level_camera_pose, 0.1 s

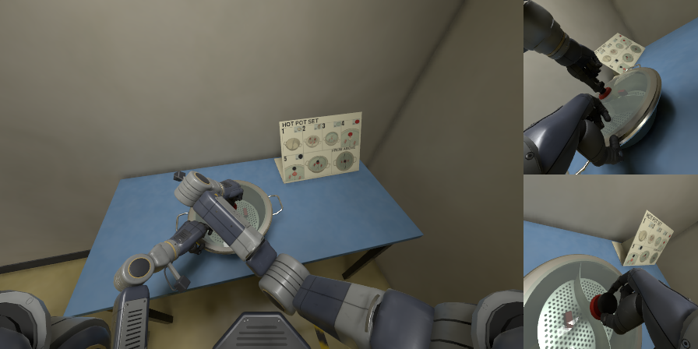R -118 557 383, 0 100 0, 52 0 85, 21, tips 12 22 124, 17 71 125, 7 45 63, -10 43 56, -22 42 51. L -185 611 271, 19 93 32, -48 37 -80, 17, tips 18 -22 105, 18 -64 108, 6 -43 74, -10 -40 66, -22 -39 59. Base. Head 0 47. Camera 1491, 0 73 68, 100 0 0
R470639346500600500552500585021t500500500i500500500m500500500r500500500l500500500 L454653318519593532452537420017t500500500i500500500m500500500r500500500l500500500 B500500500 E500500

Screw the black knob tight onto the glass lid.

R470639346500600500553500585022t500498500i500502500l501499500 L454654318519593532452537420019t500502501
